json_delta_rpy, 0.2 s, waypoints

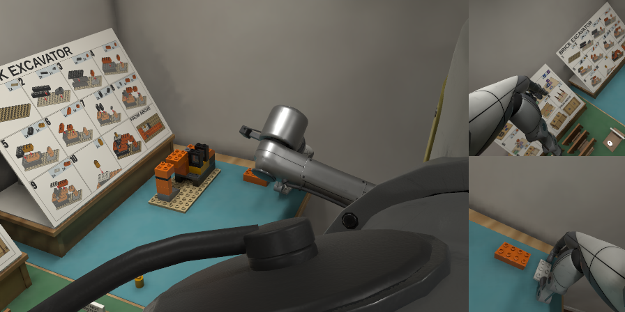R 533 -453 18, 12 1 -99, 11 -99 1, 22, tips 15 24 122, 17 77 124, 7 47 80, -11 44 72. L 607 185 370, 0 0 -100, -100 0 0, 104, tips 9 10 133, 25 -112 135, 6 -113 135, -11 -113 131. Base. Camera 87 282 581, 55 -67 -50, -77 -63 0

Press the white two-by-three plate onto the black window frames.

{"right": {"position": {"x": 0.4, "y": 0.6, "z": -6.3}, "rotation": {"roll": 0.0, "pitch": -0.1, "yaw": 0.0}, "thumb": {"thumb_x": -0.2, "thumb_y": -0.1, "thumb_z": 0.0}, "index": {"index_x": 0.0, "index_y": 0.1, "index_z": 0.0}, "middle": {"middle_x": 0.0, "middle_y": -0.4, "middle_z": 0.1}, "ring": {"ring_x": 0.0, "ring_y": -0.7, "ring_z": -0.4}}, "left": {"position": {"x": 0.1, "y": 0.2, "z": -0.1}}, "base": {"forward": 0.1, "left": 0.0, "turn_left": 0.0}}
